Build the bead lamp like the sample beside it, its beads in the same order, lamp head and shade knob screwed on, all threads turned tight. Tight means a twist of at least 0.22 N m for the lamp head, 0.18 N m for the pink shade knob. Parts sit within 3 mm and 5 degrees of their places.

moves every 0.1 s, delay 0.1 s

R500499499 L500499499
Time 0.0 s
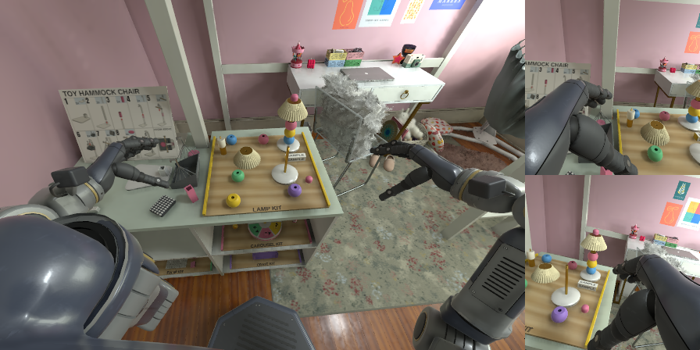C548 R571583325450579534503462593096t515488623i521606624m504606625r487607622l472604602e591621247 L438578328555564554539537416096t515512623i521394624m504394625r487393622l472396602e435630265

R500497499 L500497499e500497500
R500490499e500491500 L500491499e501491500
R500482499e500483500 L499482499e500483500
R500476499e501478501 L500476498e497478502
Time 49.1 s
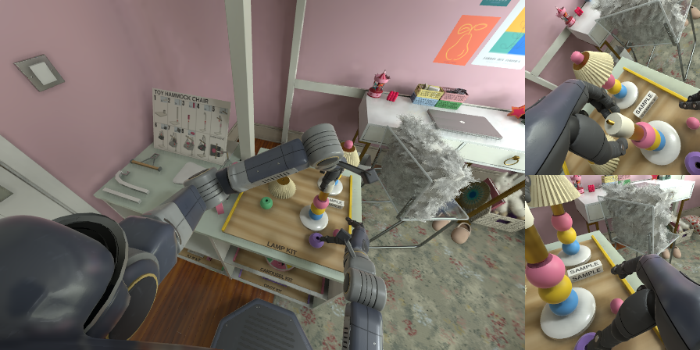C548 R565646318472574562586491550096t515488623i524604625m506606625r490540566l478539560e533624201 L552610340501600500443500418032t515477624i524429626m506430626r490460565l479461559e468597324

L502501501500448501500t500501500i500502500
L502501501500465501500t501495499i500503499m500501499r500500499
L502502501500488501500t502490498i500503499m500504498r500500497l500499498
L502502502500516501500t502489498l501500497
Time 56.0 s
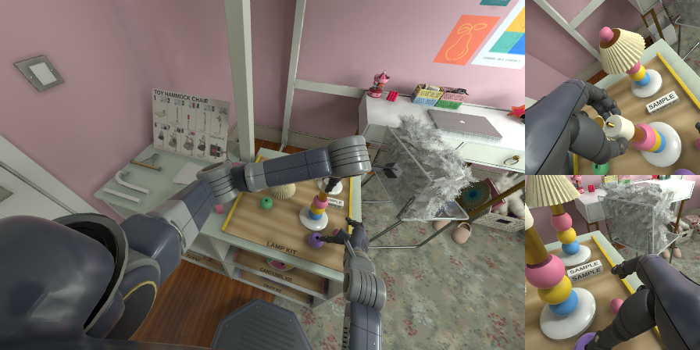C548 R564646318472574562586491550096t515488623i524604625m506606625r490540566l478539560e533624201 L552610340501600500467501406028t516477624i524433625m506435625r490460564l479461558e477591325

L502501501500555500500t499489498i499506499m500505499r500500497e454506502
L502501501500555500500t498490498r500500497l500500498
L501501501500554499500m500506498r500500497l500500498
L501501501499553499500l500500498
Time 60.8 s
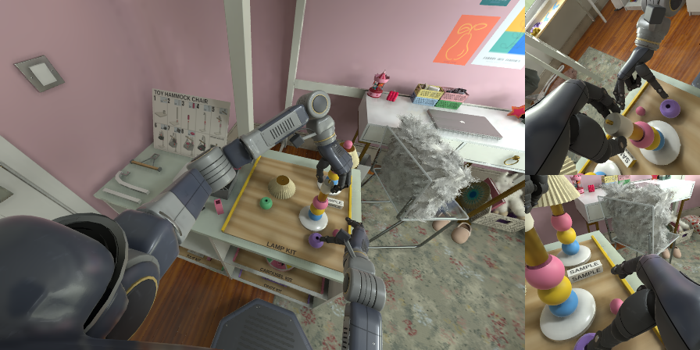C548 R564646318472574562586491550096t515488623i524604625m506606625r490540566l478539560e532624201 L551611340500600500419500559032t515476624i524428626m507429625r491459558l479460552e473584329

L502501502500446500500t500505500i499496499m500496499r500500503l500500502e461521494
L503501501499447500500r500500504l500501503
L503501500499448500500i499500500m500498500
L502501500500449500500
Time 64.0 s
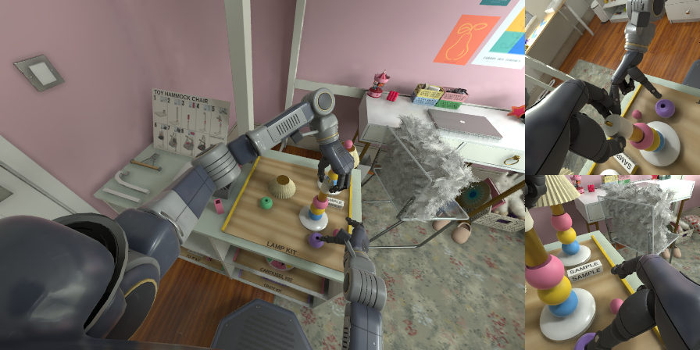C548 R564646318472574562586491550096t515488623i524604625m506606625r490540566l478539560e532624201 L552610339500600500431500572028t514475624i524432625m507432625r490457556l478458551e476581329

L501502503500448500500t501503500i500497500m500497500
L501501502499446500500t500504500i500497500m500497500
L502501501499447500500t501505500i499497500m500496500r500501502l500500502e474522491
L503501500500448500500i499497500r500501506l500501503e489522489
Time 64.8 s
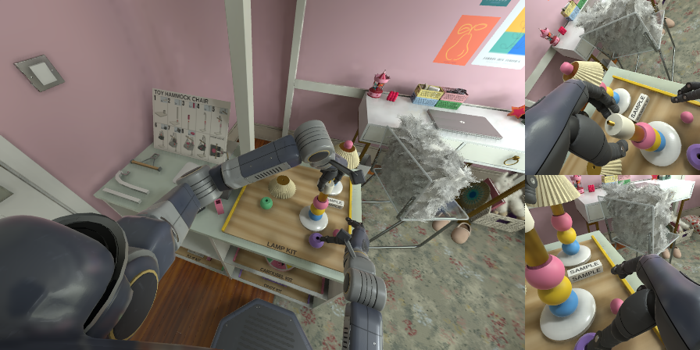C548 R565646318472574562586491550096t515488623i524604625m506606625r490540566l478539560e533624201 L552610340501600500429501430037t515479624i524427625m506427625r490460564l479461558e464596325

L502502502500446501500t500494499i500502499m500502499r500499500e536493496
L502502501500448501500t502489498i499501499m500501499r500500497l500500497
L502502501500467501500t502487498i499504499m500504499r500500497l501500497
L503502502500491501500t503489498i499504499m500504499r500500497
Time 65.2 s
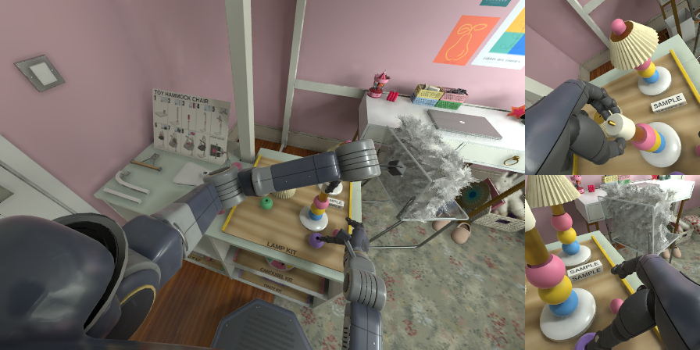C548 R564646318473574562586491550096t515488623i524604625m506606625r490540566l478539560e533624201 L552610340501600501497501400028t513475624i524431625m506432625r490460564l478461558e481593323

L502502503499518501500i500505499m500503499r500500497l501499498
L501502503499541501500t503491498i500506499m500503499l501499498e458506510
L501502502500552501500m500502500r500500497l500500498
L502502501500554501500t501490498m500501500r500500497l500500498
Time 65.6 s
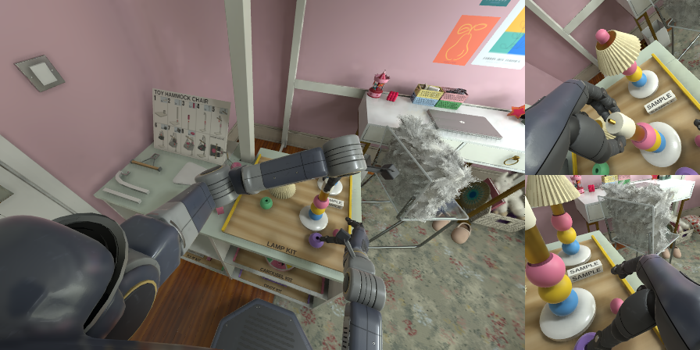C548 R564646318472574562586491550096t515488623i524604625m506606625r490540566l478539560e533624201 L552610340501600500471501404026t514474624i524430625m506434624r490460561l479460555e476594324

L503502501500555500500l500500498e459505502
L504502501499555500500r500499497l500499498
L503501501499553500500
L502501500499552499500
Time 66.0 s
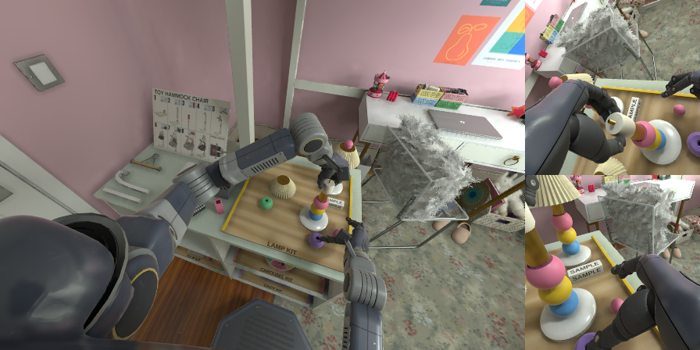C548 R565646318472574562586491550096t515488623i524604625m506606625r490540566l478539560e533624201 L552611340499600500406499466026t514474624i524431625m506434624r490460558l479460552e462594325

L502501500500553499500t501489498i499507499m500502500r500499499l500499499
L502501500500554499500
L501501500500554500500
L501501500500553500500t501492498m500503499r500499499
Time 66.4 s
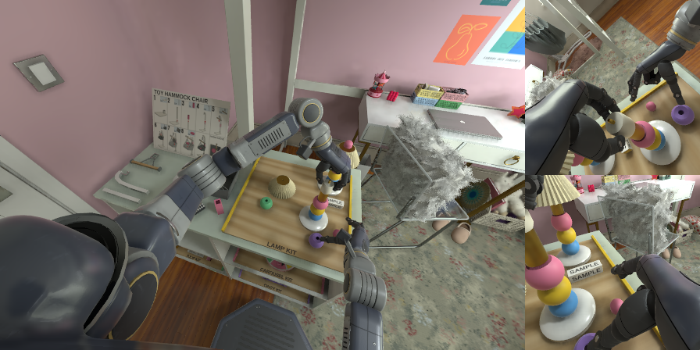C548 R565646318473574562586491550096t515488623i524604625m506606625r490540566l478539560e533624201 L552610340500600500406500535026t514473624i524430626m506434625r490459557l478459551e466589327

L502501501500535499500t500497499i500503499m500501499
Lt500501500i500499500m500499500r500501500e498495502
L500502502500484501500t500501500i500498500m500498500r500501501
L499502502500460501500t501502500i500496500m500496500
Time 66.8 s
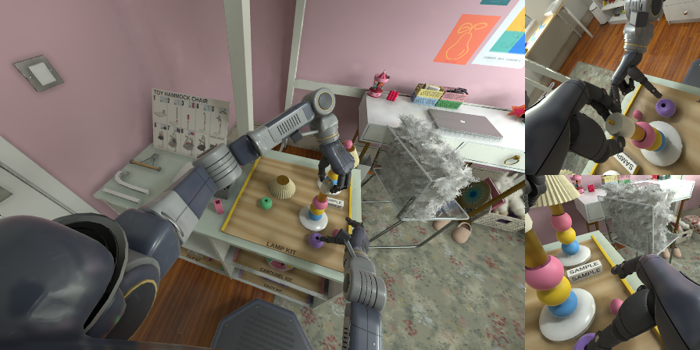C548 R564646318472574562586491550096t515488623i524604625m506606625r490540566l478539560e532624201 L552610339500600500433500575028t513475624i524429626m506433625r490459556l478458551e476581328

L500502502500448500500t501504500i500496500m500496500
L501502502500445500500t501506500i500496500m500495500r500500503l500501503e458523494
L503501502500446500500t501505500i500498500m500495500r500501504
L503501501500448500500i500501500m500497500r500501503l501502506
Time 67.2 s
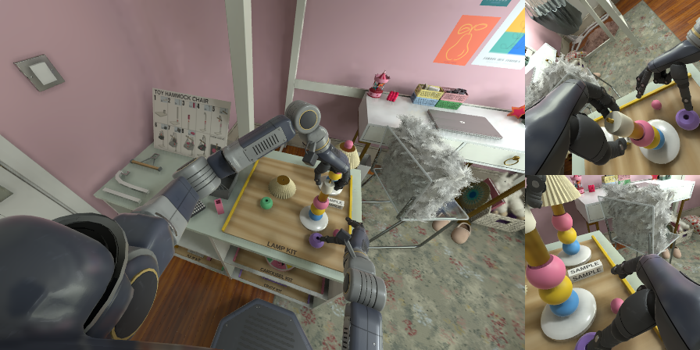C548 R565646318473574562586491550096t515488623i524604625m506606625r490540566l478539560e533624201 L552611340500600500400500507038t514479624i524425626m506427625r490459558l478459553e463591327

L503502501500448500500i500501500r500501505
L502502501499448500500t501499500l501501505
L502502501499448500500t501492500i500506500m500509500r499500505
L502502501500447501500t501490500m500511500l500500502
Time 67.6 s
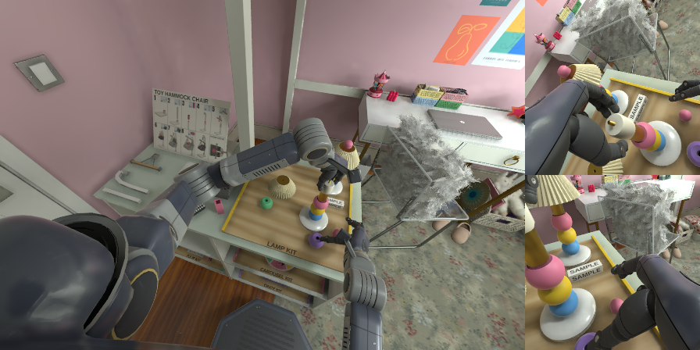C548 R565646318472574562586491550096t515488623i524604625m506606625r490540566l478539560e533624201 L552610340501600500425500434040t515480624i524425626m506425625r491460564l479461559e463594326

L502502501500446501500t500496500i500506500m500507500e536493497
L503502502500446501500t501502500i500506500m500504500
L503502502500460501500t502497500i500502500m500500499
L503501501500483501500t502491498i500502499m500502499r500499498l500500498
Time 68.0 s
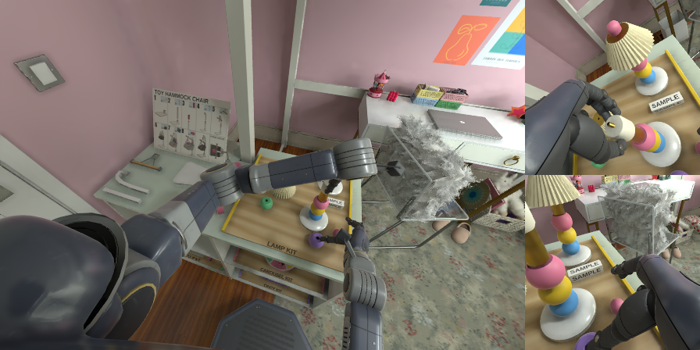C548 R565646318473574562586491550096t515488623i524604625m506606625r490540566l478539560e533624201 L552610340501600500494500400030t513479625i524433626m506434625r490460566l479461560e479592324

L501501502500511501500t502485497i499503498m500504498r500500497
L501502503500536501500l501500497e461505510
L501502502500549500500i499505499m500505499r500500497l501499497
L501502501499554500500r500500497
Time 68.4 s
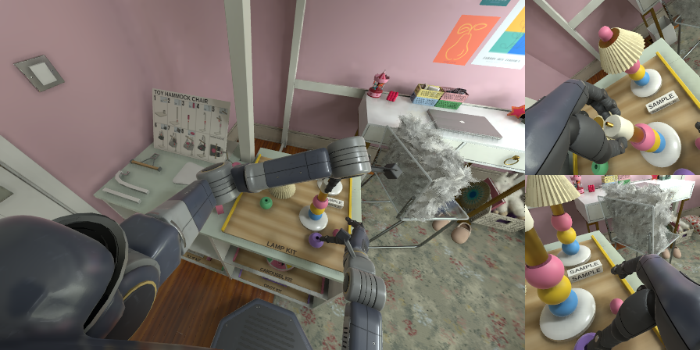C548 R564646318472574562586491550096t515488623i524604625m506606625r490540566l478539560e533624201 L552610340500600500467501406028t516476624i523433625m506434624r490460563l479461557e477592325

L502502502500554500500t499488497l501500498e454506502
L502501502500553500500r500500497l500500498
L501501502500553500500t497488498l500500498
L501501503500553499500
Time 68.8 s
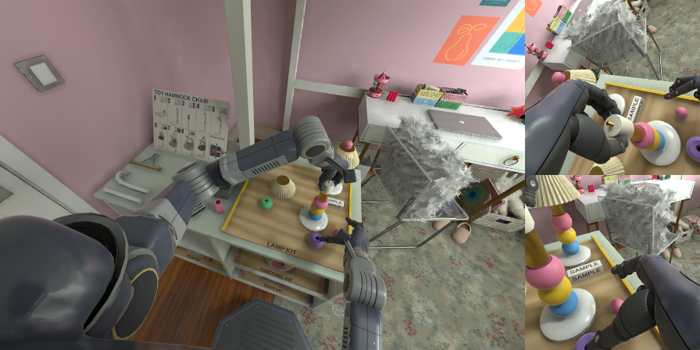C548 R564646318472574562586491550096t515488623i524604625m506606625r490540566l478539560e533624201 L552611339499600500409499458027t517476624i523433625m506434625r490460560l479460554e462593326

L501501503499553499500m500505498r500499497l500499498
L501501502499554499500
L501502503500555499500
L501502503500555499500m500506498r500499499l500499498
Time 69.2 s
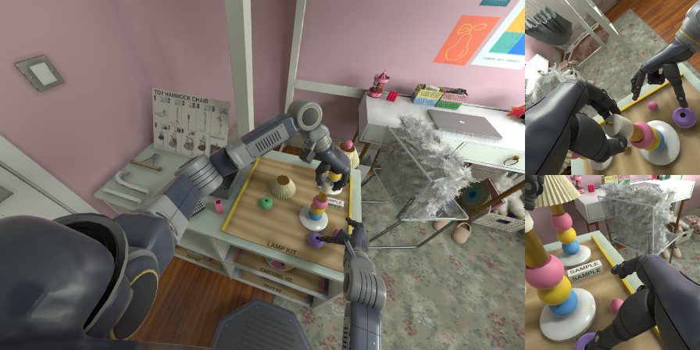C548 R564646318473574562586491550096t515488623i524604625m506606625r490540566l478539560e533624201 L552611340500600500407500537027t515475625i524432625m506433625r490459557l478459552e464589328

L502501502499544499500
L502501502499523499500t497490498m500507498r500498499
hold
hold
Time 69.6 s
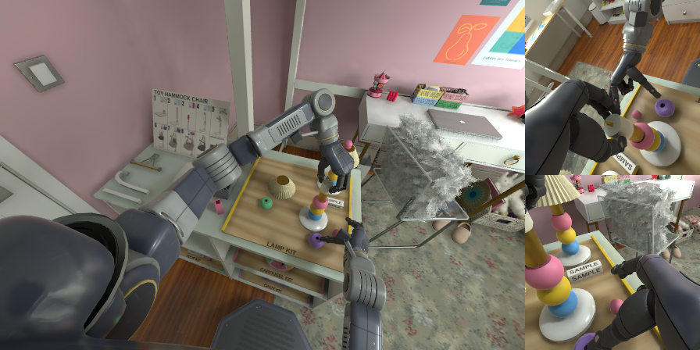C548 R564646318472574562586491550096t515488623i524604625m506606625r490540566l478539560e532624201 L552611339500600500436500577027t515475625i524432625m506433625r490458556l478458551e476581329

hold
Rt500507502i500493501m500493500 Lt500495499i500503500m500504499
Rt500512502i500489501m500488500 L502501502500496501500t500499500i500501500m500501500e484502503
Rt500511501i500490500m500488500 L501501502500479501500t500501500i500499500m500499500
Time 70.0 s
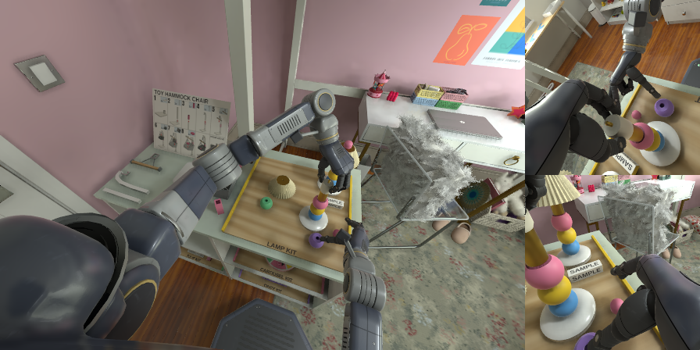C548 R564646318472574562586491550095t515491624i524599626m506603625r490540566l478539560e533624201 L552611339500600500436500577028t514475625i524432626m506433626r490457556l478458550e477581329

Rt500511500m500488500 L500502503500462500500t500503500i500497500m500498500
Rt500509500i500495499m500488500 L500502502500454500500t501504500i500496500m500497500
Rt500510500i500492500m500494500 L501501501500452500500t501506500i499495500m500495500r500501502l500501501
Rt500503500i500498500m500499500l501500499 L502501501500451499500i499495499m500495499r500502504l500501503e467516494
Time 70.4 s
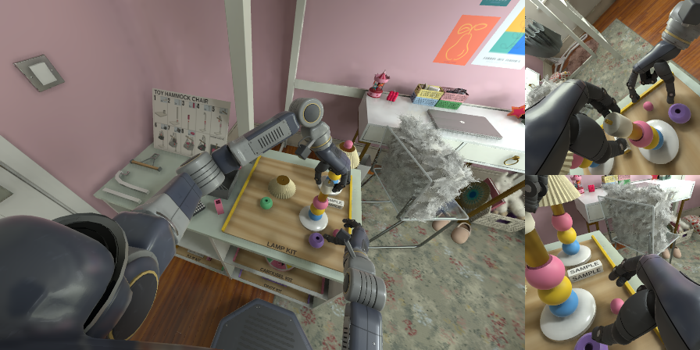C548 R564646318472574562586491550069t515505625i524590626m506587625r490540566l478539560e533624201 L551611339499600500405499530035t514478625i524427626m506428626r490457556l478458550e466588328

R502503501i500500499m500497500l501500500 L502501501499451499500t501502500r500501503l501502506
R497506508m500499500 L502502500499452500500i500500499m500499500r500501506l500501504
R492510516t500503500i500498500m500497500l500500499 L502502501500452501500t501493500i500504500m500505500r500501507l501501506
R488514523t500501500i500496501l500501500 L502502502500451500500i501511501m500512500l501501504
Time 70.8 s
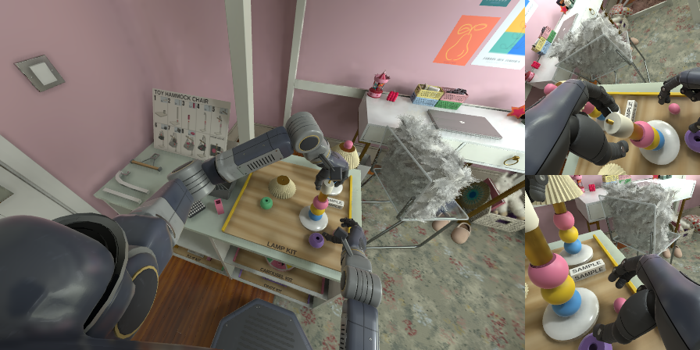C548 R563647321472574562586491550065t515507625i524588625m506585625r490540566l479539560e533624202 L551611339500600500409500458042t515481625i523424625m506424626r490459561l478460556e459593327

R485516527t500503500l500501500 L502502501499451500500i500511501m500506500e519500499
R487515524t500502500i500497500m500498500l500500501 L502502501499451501500t500494500i500505500m500506500
R490513517m500499500 L502502502500454501500t500497499m500501499
R494513511t500502500i500500499m500498500l500499500 L502501501501472501500t502492498i499503499m500503499r500500499l500500499
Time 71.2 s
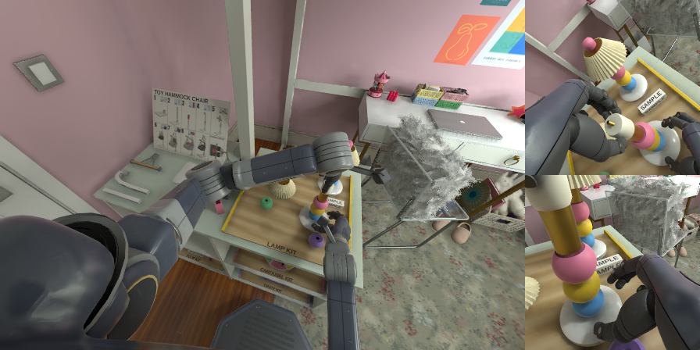C548 R556653331473574561586491550059t515510625i523583626m506583625r490540566l479539560e535628209 L551611339501600500462500408029t514476625i524432626m506433626r490460566l479461559e470592326

R497513507t500507499i500498499m500497499r500500498l500500498 L502501501500495501500t503487496i499505498m500504498r500500497l500500497e497498502
R499511504t500500499i500501500m500501500r500500501l501500500 L502502502499519501500t503488498l501500497
R501509501t500499500r500500501 L502501502500538500500t503491498i500504499m500503499r500500497
R501509499499500501500t500497500i500501500l500500501 L502501502500547500500t502490498r500500497l501499498e456506503
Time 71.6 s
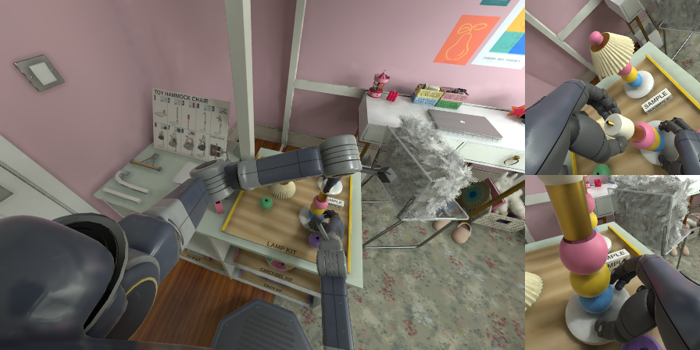C548 R554657334472574562586490550055t516513624i523583625m506582625r490540565l479539559e536629212 L551611339500600500457500410027t515475624i524432625m506434625r490460563l479461557e473591326

R501510498t498497501 L502501501500549500500t500492498l500500498
R501510499t498495500 L502501501499548500500t500491498i499506499r500500497l500500498
Rt497495500 L502501501499548500500m500504499r500500497l500500498
Rt496494500 L502501501499549499500t500490497i499507498m500505498l500499498
